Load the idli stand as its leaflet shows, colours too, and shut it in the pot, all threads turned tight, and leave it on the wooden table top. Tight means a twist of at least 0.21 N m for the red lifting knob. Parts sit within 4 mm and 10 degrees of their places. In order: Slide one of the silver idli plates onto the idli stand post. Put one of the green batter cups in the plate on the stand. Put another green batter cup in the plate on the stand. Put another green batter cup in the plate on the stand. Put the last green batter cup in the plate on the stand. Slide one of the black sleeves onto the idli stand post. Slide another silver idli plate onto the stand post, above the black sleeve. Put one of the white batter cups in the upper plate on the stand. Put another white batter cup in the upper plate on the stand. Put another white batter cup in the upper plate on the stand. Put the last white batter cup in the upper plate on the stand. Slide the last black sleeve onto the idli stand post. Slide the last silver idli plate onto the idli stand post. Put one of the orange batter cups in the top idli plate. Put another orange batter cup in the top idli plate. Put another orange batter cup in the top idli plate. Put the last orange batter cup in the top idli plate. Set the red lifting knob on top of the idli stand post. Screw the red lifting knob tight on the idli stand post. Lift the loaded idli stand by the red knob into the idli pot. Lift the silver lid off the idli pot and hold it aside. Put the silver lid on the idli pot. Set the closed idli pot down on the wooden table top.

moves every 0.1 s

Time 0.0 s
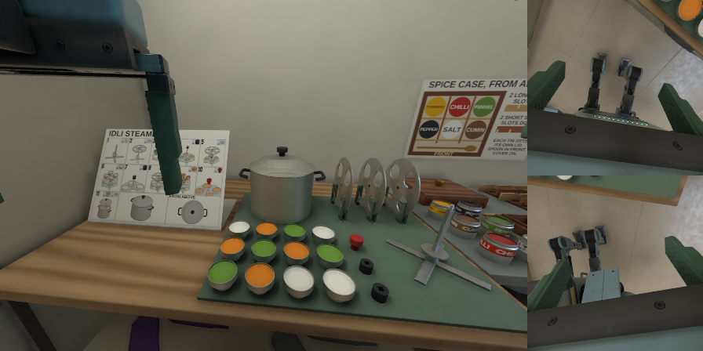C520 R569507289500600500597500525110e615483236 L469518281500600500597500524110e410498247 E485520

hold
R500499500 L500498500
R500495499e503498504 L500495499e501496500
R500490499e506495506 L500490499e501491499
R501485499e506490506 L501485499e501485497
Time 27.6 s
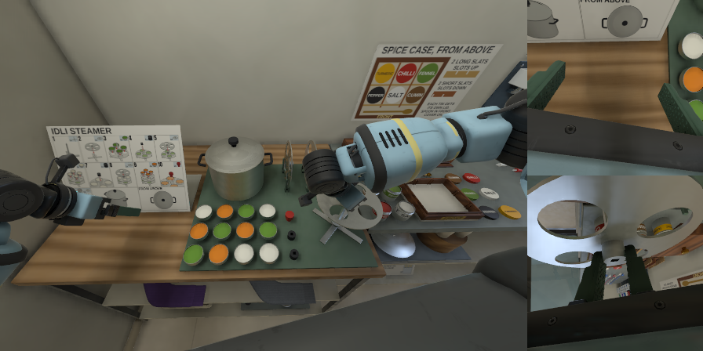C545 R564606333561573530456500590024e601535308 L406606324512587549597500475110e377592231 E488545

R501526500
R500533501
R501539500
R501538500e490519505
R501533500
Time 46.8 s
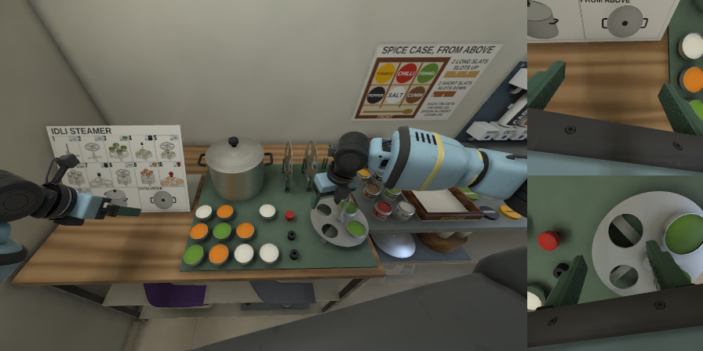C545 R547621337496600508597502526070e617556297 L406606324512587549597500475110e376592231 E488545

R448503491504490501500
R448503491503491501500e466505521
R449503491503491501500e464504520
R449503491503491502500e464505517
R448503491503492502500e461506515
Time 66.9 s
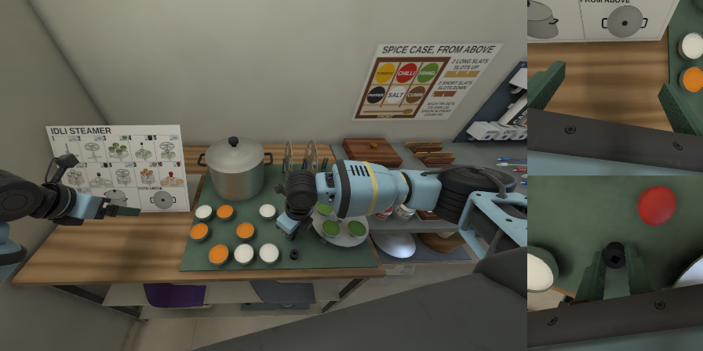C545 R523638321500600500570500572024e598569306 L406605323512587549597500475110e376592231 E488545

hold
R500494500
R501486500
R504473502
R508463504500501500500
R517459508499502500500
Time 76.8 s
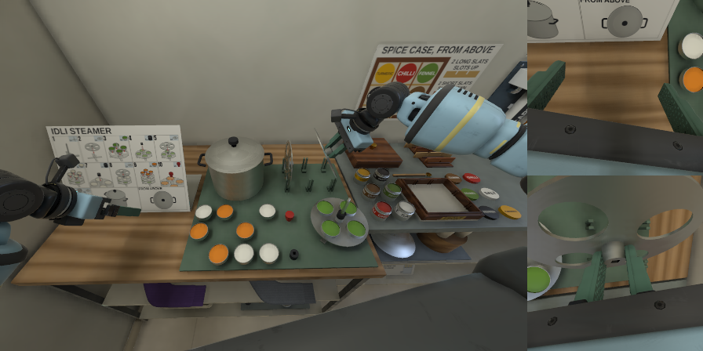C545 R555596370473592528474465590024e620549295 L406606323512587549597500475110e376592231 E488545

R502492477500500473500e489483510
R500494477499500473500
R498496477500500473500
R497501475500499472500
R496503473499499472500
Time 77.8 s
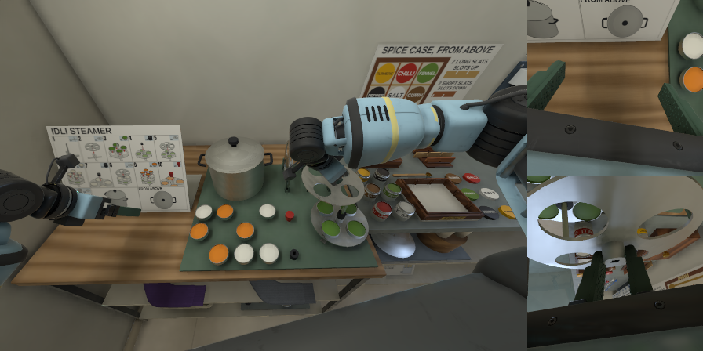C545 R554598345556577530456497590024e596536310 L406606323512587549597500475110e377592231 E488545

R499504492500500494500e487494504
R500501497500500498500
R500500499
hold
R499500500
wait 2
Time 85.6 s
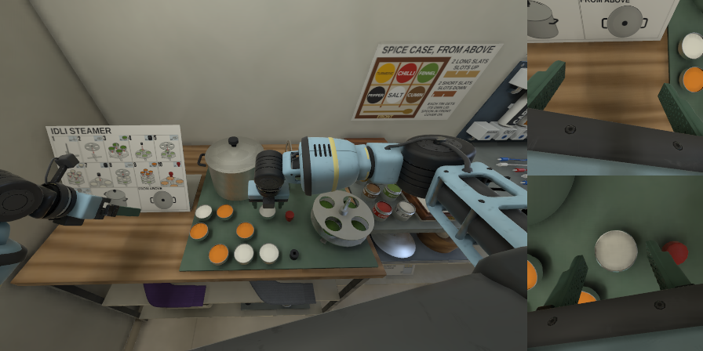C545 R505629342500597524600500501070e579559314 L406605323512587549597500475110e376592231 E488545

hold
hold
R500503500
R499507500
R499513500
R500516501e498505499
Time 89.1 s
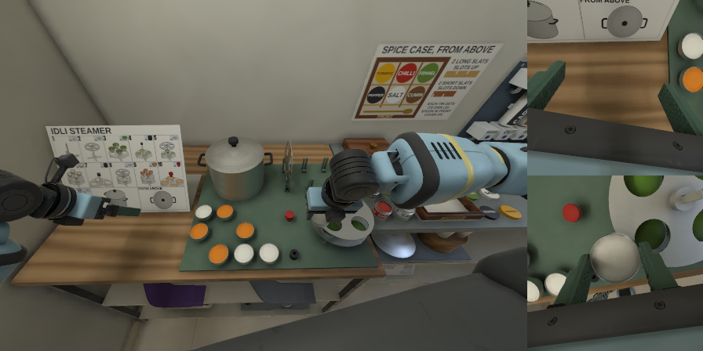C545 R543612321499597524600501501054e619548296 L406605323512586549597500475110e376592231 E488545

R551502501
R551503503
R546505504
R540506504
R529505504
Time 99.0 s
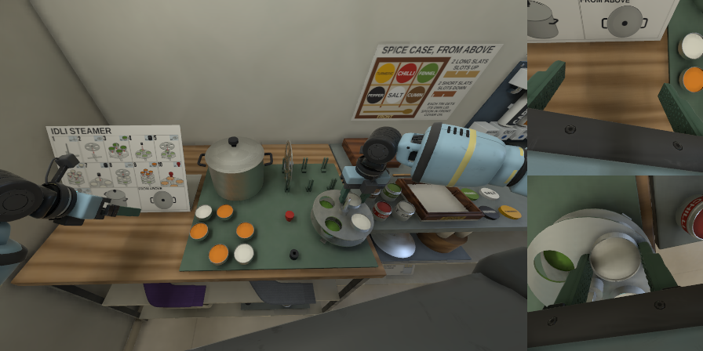C545 R572622342500600500600500501054e627550289 L406606323512587549597500475110e376592231 E488545

hold
R500500500500500500516
hold
hold
hold
hold
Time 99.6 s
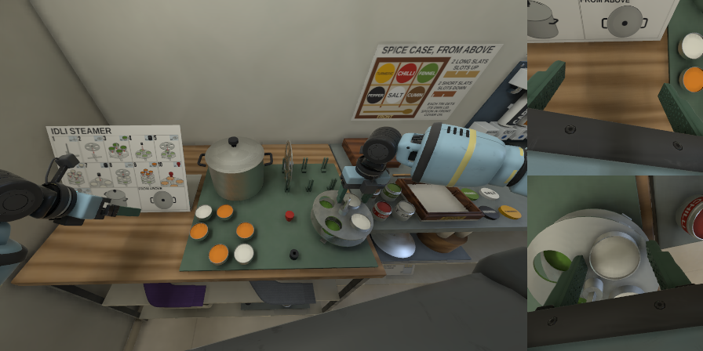C545 R572622342500600500600500501070e627550289 L406606323512587549597500475110e376592231 E488545

R500494500
R499486500500499500500
R492477500501497500500
R481473500502493501500
R465482500503488501500
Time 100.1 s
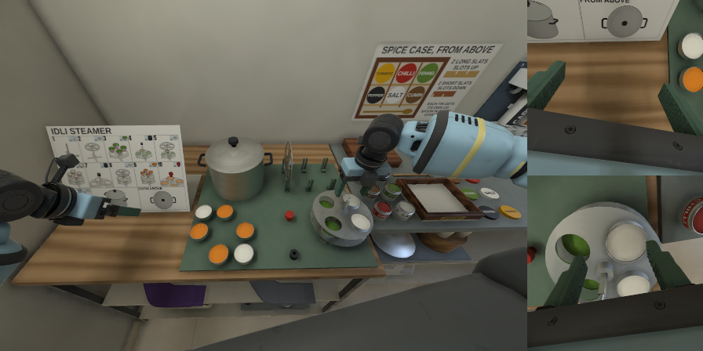C545 R566612342499600503600501509070e626548290 L406605324512587549597500475110e376592231 E488545

R452494500505485502500e480497520
R446502500505485502500
R446503500504486502500
R445505500503488502500
R446507500503490501500
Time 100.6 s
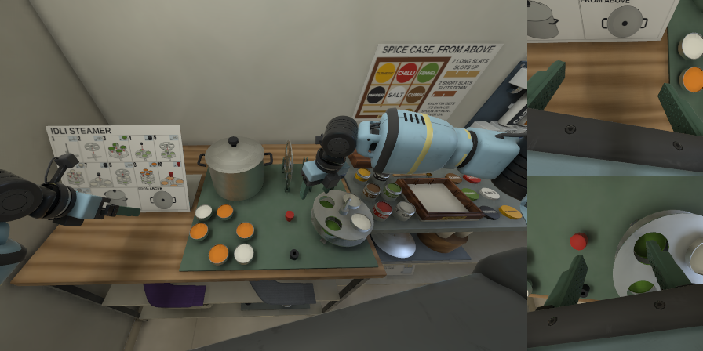C545 R537613342494599509594502534070e612549302 L406605323512587549597500475110e376591231 E488545

R447508499503490501500e461503522
R447507500503491501500e461502519
R446507500503492502500e457504518
R447509499502492501500
R447508499503492501500
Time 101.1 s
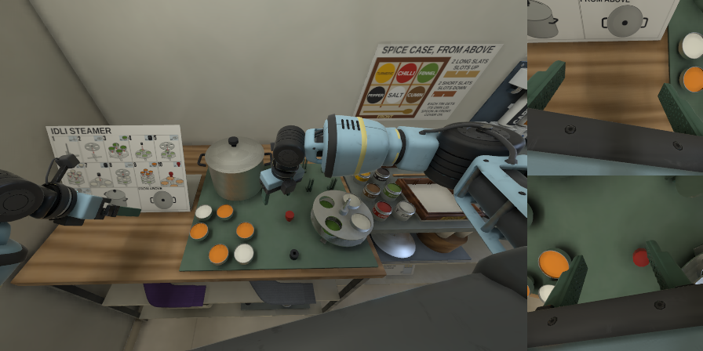C545 R508618341491599512587502549070e590551312 L406606323512587549597500475110e376592231 E488545

R446507499503492502500
R446508500503491502500
R447508500503491501500e453505504
R447508499503492501500e451504501
R446508499503492502500e451505498
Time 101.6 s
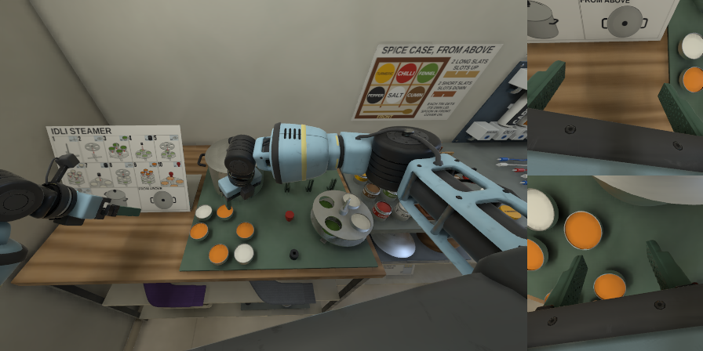C545 R479622341487598515578501562070e564556316 L406606324512587549597500475110e376592231 E488545

R446509499502492502500e451507495
R448508500503492501500
R451509500503493501500
R457510499502495501500
R469510499501497501500
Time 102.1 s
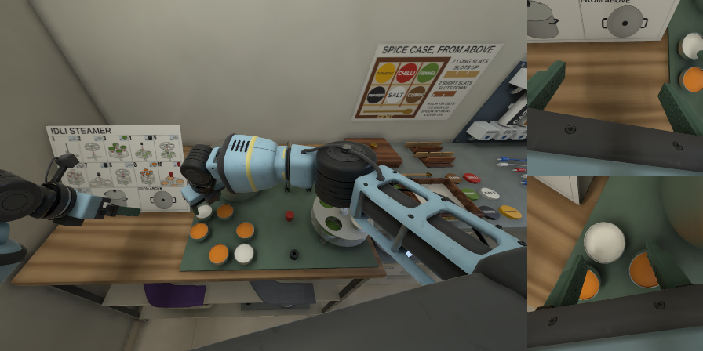C545 R455627341483597517571500571070e538560310 L406605323512587549597500475110e377592231 E488545

R482507500
R493504501
hold
hold
hold
R500504501
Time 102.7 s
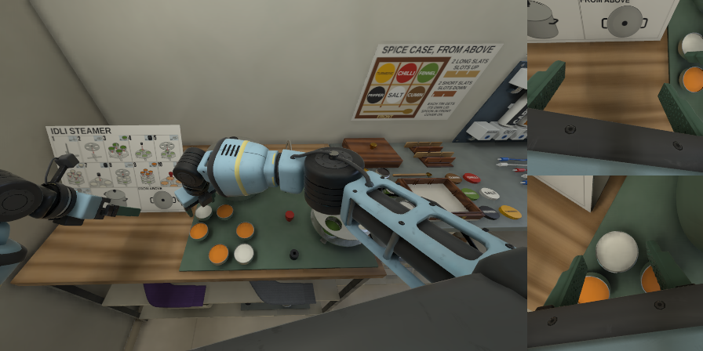C545 R450629340483597517570500572070e532561308 L406605323512587549597500475110e376592231 E488545

R500508501
R500513500
R501516500
R501514500
R500509500
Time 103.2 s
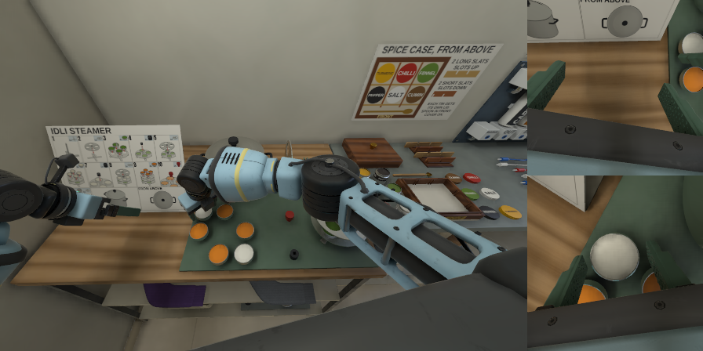C545 R450634341483597517570500572070e532565307 L406605323512587549597500475110e376592231 E488545

hold
hold
hold
R500501500500499500460
R500501500500499500460
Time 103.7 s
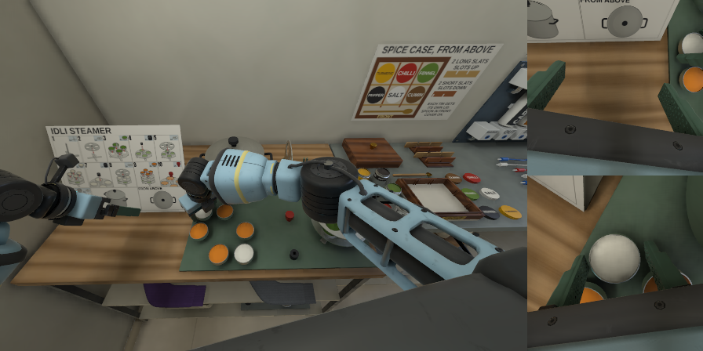C545 R450636341482597517569500572059e531566307 L406605323512587549597500475110e376592231 E488545

R500501500500500500460
R500500500500501500460
R500500500500500500490
R500500500500500500490
R500500500500500500490
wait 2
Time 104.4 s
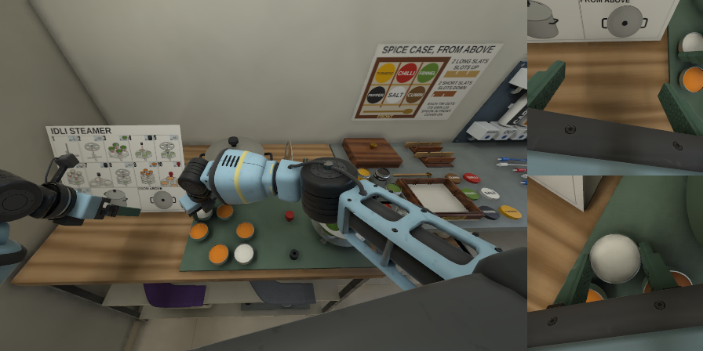C545 R450636341483597517569500572054e531566306 L406605323512587549597500475110e376592231 E488545

R500494500e500493501
R500486500e501488503
R502473500
R508467497500502500500
R523470494500506500500
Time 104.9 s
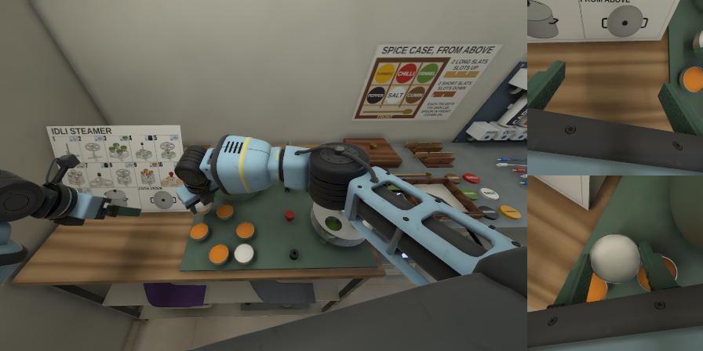C545 R452627340483597518570499571054e535560309 L406606324512587549597500475110e377592231 E488545

R539481490499509500500
R549489488499511500500e550490515
R552492487500512499500e550490511
R552494487500512499500e549492507
R552493487499512500500e549493503
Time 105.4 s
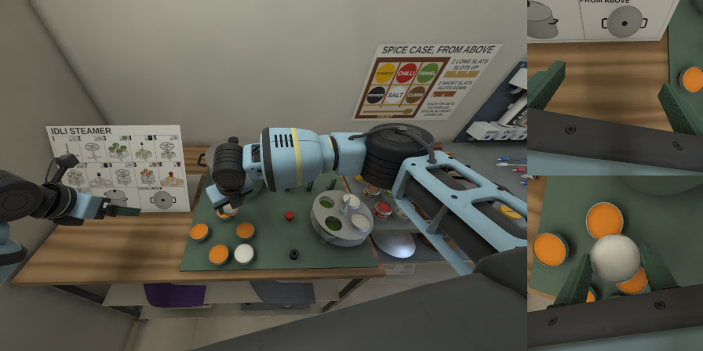C545 R479619333487597521584500554054e560554316 L406606323512586549597500475110e376592231 E488545

R552493486499512500500e548494500
R553493487499512499500e547494497
R553494486499512499500e547495495
R552493486500512499500e546494492
R553494486500512499500e546495488
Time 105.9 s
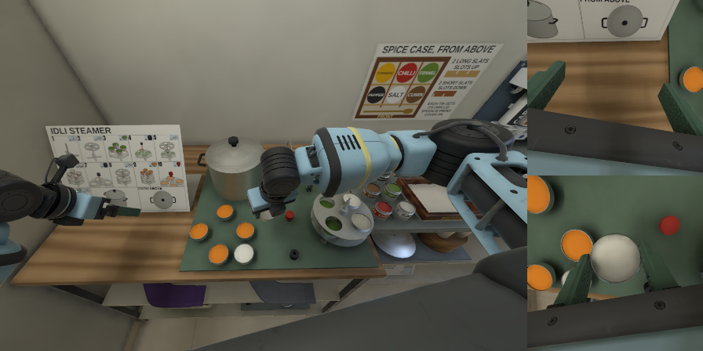C545 R507615326492597524594500534054e586551314 L406605323512587549597500475110e376592231 E488545

R552493488500512500500e546495484
R553495489499512500500e547496481
R554496490499513499500e546497478
R554498495499513499500e544497475
R553500500500512500500e545498470
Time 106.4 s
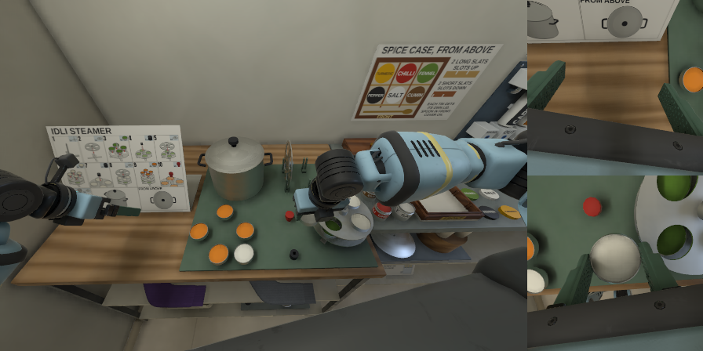C545 R535613321497597524599500512054e611548303 L406606323512586549597500475110e376591231 E488545

R550504503500510500500e540501469
R543505504500508500500e532500472
R531507502500505499500
R519505501500502499500
R508503500
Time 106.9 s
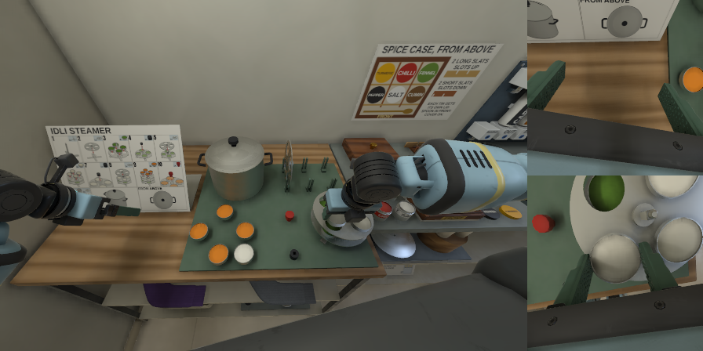C545 R552615322500597525600499502054e626549289 L406605323512586549597500475110e376591231 E488545

hold
R500500500
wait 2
R499503500
R499506500
R499510500
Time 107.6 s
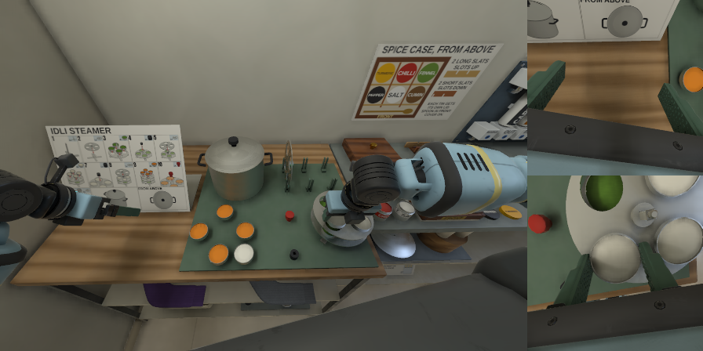C545 R553617322500597524600499502054e626549289 L406605323512587549597500475110e376592231 E488545

R499511501
R500510500
R500508500
hold
hold
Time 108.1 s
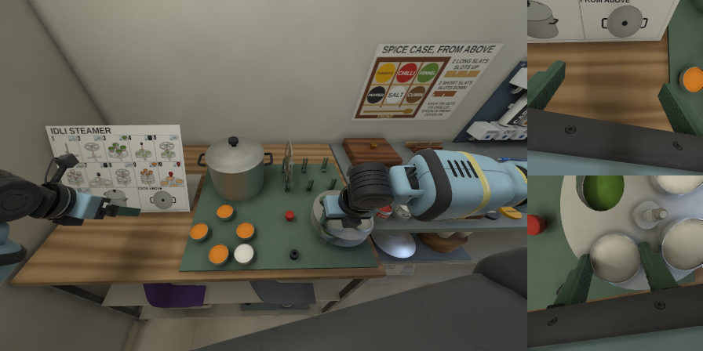C545 R552621323500597524600499502054e626551290 L406605323512587549597500475110e376592231 E488545

hold
R500500500500500500515
hold
hold
hold
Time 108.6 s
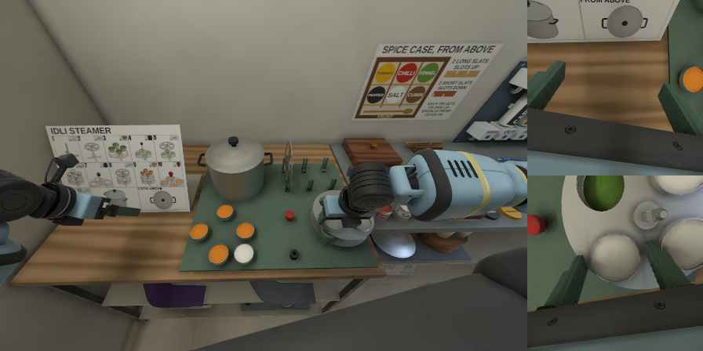C545 R552621323500597524600499502069e626551290 L406605323512587549597500475110e376592231 E488545

R500497500
R500491500
R497483499500499500500
R490474497499498500500
R477476494497494500500e485488515
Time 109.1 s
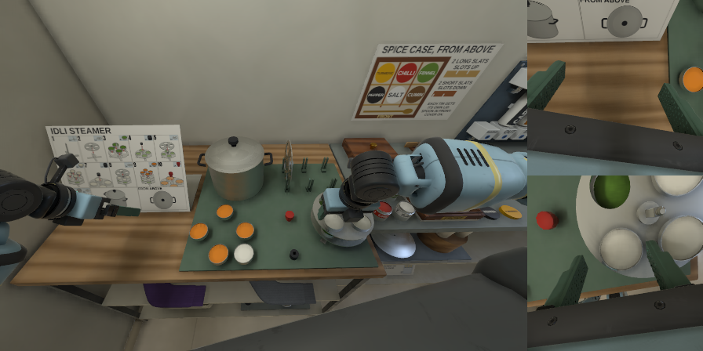C545 R549612322499597523600500504069e625549291 L406605323512587549597500475110e376592231 E488545

R462488490496489499500e472492526
R453500489495487498500e460499533
R449506488494486498500e454504533
R450509487494486498500e453505529
R451512487495486499500
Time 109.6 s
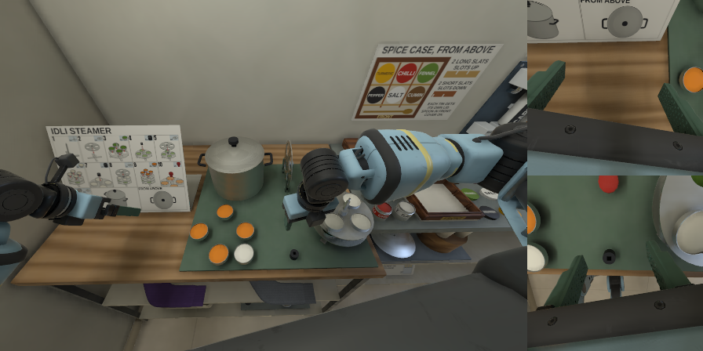C545 R524614315498599513596498529069e605548306 L406605323512587549597500475110e376592231 E488545

R452515487495487499500
R453517487495487499500
R454518488495487499500
R453519488494487499500e450511509
R456518489495488499500
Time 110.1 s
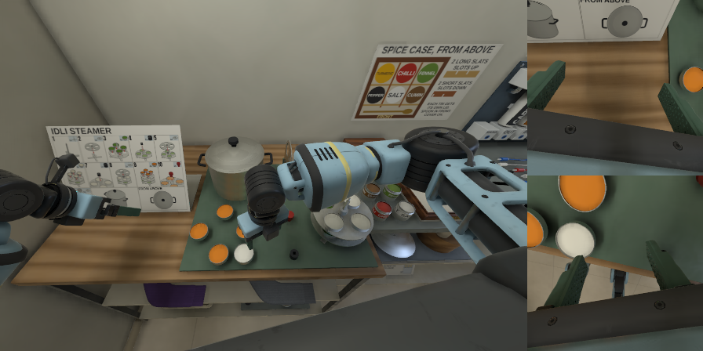C545 R498624309499600503586499552069e578555315 L406606324512587549597500475110e376592231 E488545

R460517490497490499500
R469515492498494500500
R479510494499497500500
R489506497
hold
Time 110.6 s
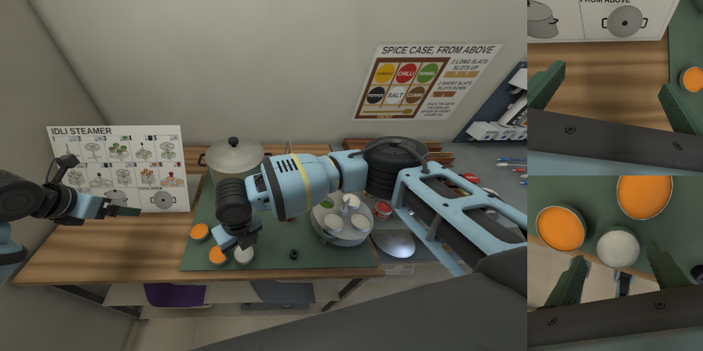C545 R486629306500600500581500559069e562560315 L406606324512587549597500475110e377592231 E488545

hold
hold
R501503500
R502507500
R503512499
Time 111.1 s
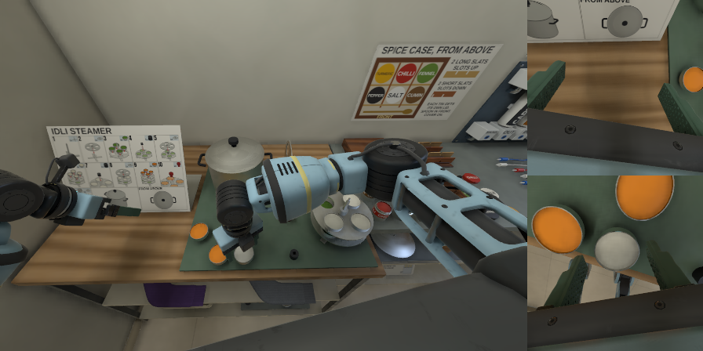C545 R487632305500600500581500558069e562561315 L406606324512587549597500475110e376592231 E488545

R503515499
R502513500
R501509500
hold
R500502500
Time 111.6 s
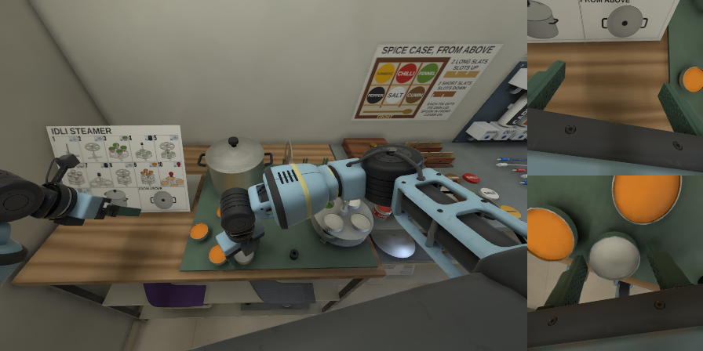C545 R487637305500600500581500558069e563564314 L406606324512587549597500475110e376592231 E488545

hold
hold
R500500500500500500460
R500501500500500500460
R500501500500500500460
R500501500500500500460
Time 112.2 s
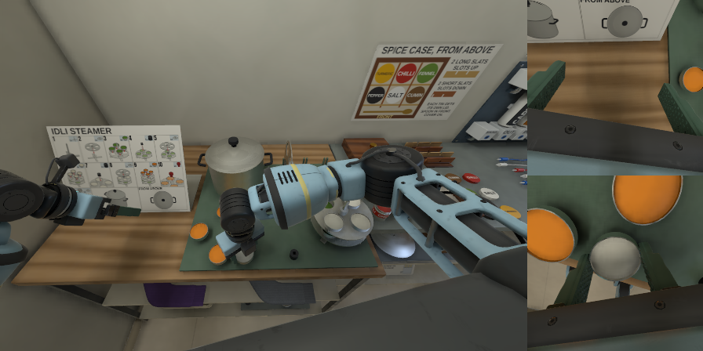C545 R487637305500600500581500558054e563565314 L406606324512587549597500475110e376592231 E488545

R500501500500500500490
R500501500500500500490
R500501500500500500490
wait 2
R500495500e500493502
R500487500
R501474501
R505466504500502500500
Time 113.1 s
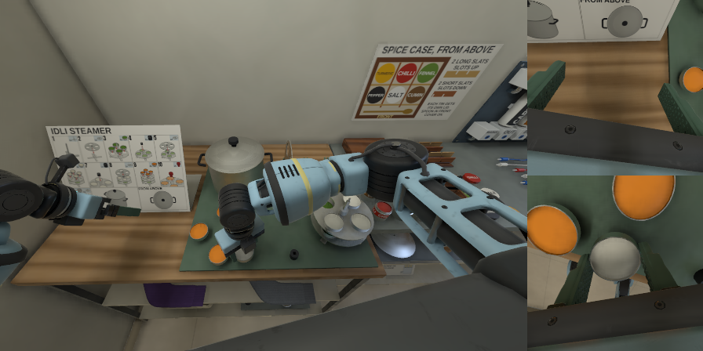C545 R488631305500600500581500558054e563561315 L406605323512587549597500475110e377592231 E488545

R516469515500506500500
R528478526500509500500
R535485533499512500500
R537488535500513500500e536489497
R536489535500513500500e533489495
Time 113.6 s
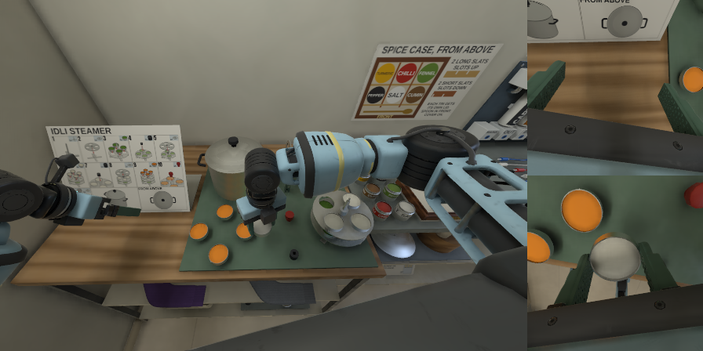C545 R500620317499600500589501545054e579554315 L406606323512587549597500475110e376592231 E488545

R537489535500513500500e532491494
R537489535500513500500e529492493
R538491534500513499500
R539490532501512500500
R542493527500512500500
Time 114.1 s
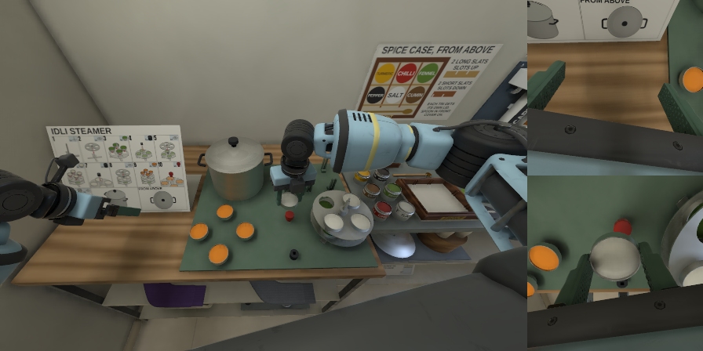C545 R523614337500600500598500520054e595550311 L406606323512586549597500475110e376592231 E488545

R546495518500512500500
R549499508500511500500e536496482
R548503501500509499500e536497480
R542505498500506499500e530499481
R529506498500503500500
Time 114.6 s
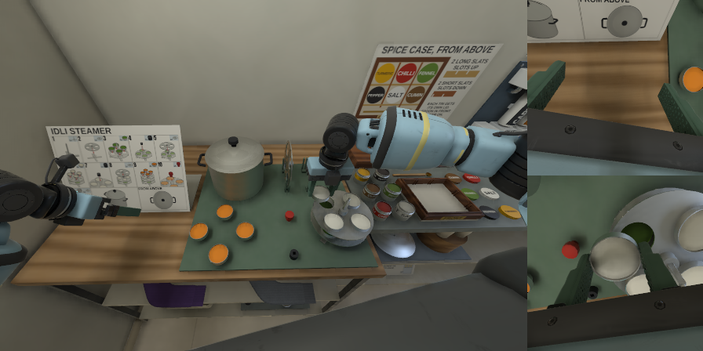C545 R547614342500600500600500503054e613549301 L406606323512587549597500475110e376592231 E488545

R517505499500501500500
R508504500
hold
hold
hold
R501503500
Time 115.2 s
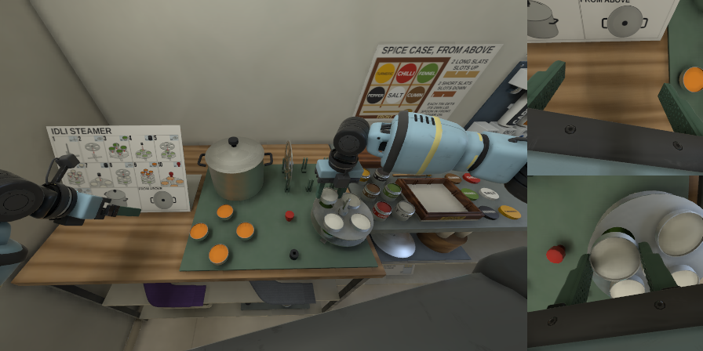C545 R552616342500600500600500502054e616549299 L406606324512587549597500475110e376592231 E488545

R502507500
R502511500
R502513500
R501512499
R500508499
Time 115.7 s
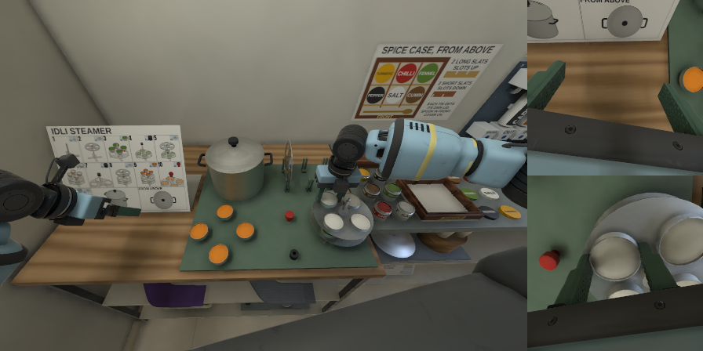C545 R553621341500600500600500502054e616552299 L406606324512587549597500475110e376592231 E488545

R499504500
hold
hold
hold
R500500500500500500516
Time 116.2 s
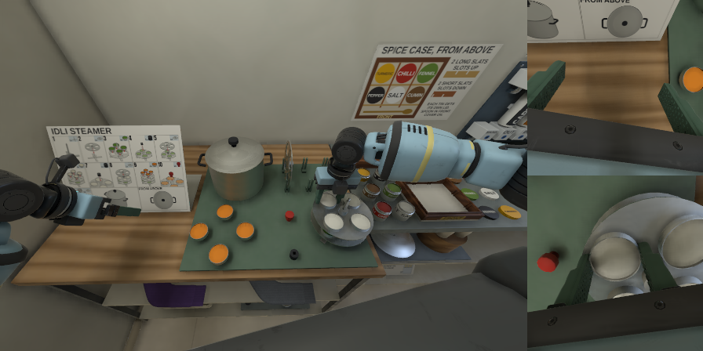C545 R553622341500600500600500502054e616552299 L406606324512587549597500475110e376592231 E488545

hold
hold
hold
R500496500
R500490500
R497481496500498500500
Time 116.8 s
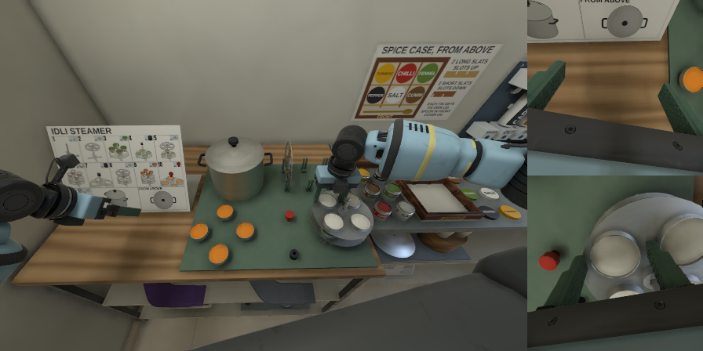C545 R553620342500600500600500502070e616552299 L406606324512587549597500475110e376592231 E488545

R492474489500494500500
R483476479500487500500
R473489468500480500500e493493506
R467502461500475500500
R466510460500474500500
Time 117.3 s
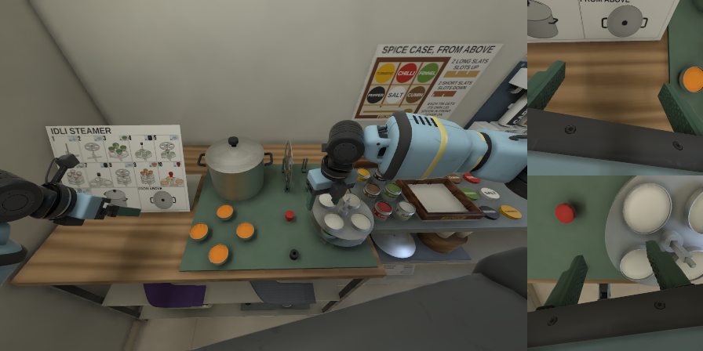C545 R544612330500600501597500525070e614548301 L406606323512587549597500475110e376592231 E488545

R468518462499476500500
R470527464499477499500
R473531469500479500500
R477532472500482500500e477515510
R482527478500487500500
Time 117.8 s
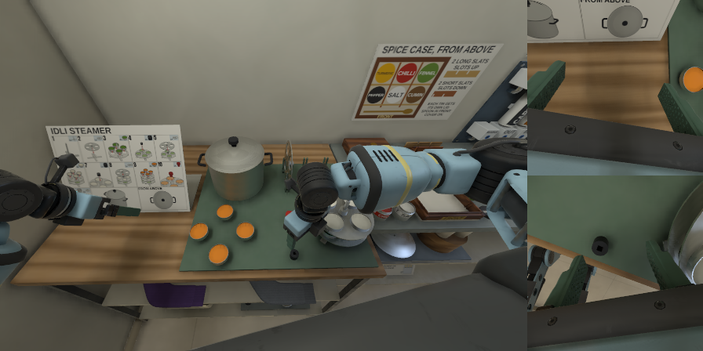C545 R527624311500600500577500563070e602556307 L406605323512587549597500475110e376591231 E488545

R488519486500492500500
R494511493500496501500
R498504498
R500501499500500500500
hold
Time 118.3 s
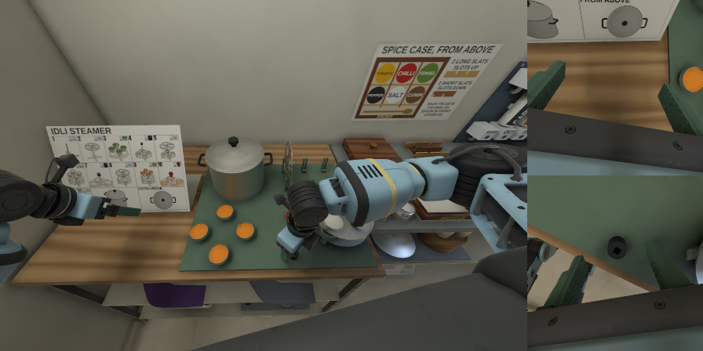C545 R523632306500600500570500571070e598559308 L406605323512587549597500475110e376592231 E488545

hold
R501503500500500500472
R502507500
R503513500
R503517499499500500500
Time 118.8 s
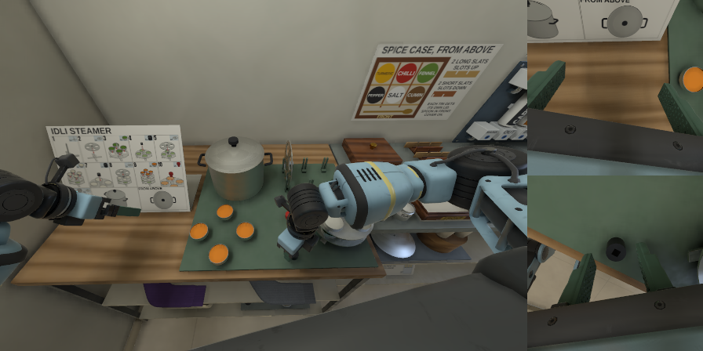C545 R523634306500600500570500571048e599561308 L406605323512587549597500475110e376592231 E488545

R502515499
R501510500
hold
hold
hold
hold
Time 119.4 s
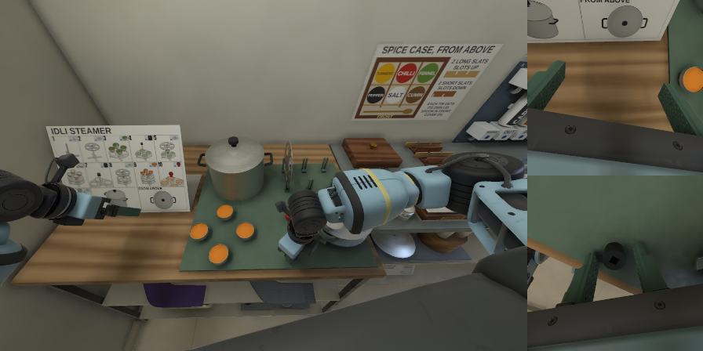C545 R524639305500600499570500571042e599563307 L406605323512587549597500475110e376592231 E488545

R500501500500500500460
R500501500500500500460
R500501500500500500465
hold
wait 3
R500495500
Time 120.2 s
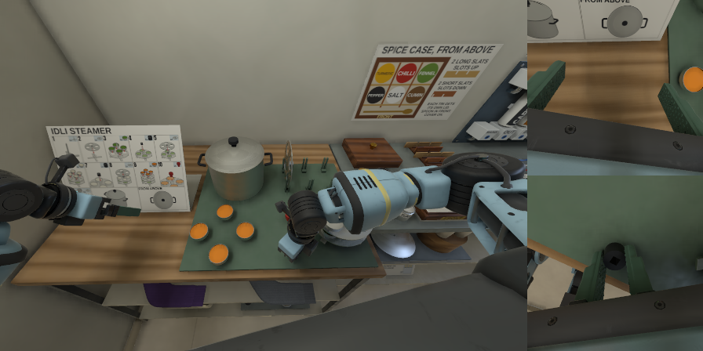C545 R524640305500600499570500571024e599563307 L406605323512587549597500475110e376592231 E488545

R500487501
R502475502
R505465504e508478500
R512460511
R519459517
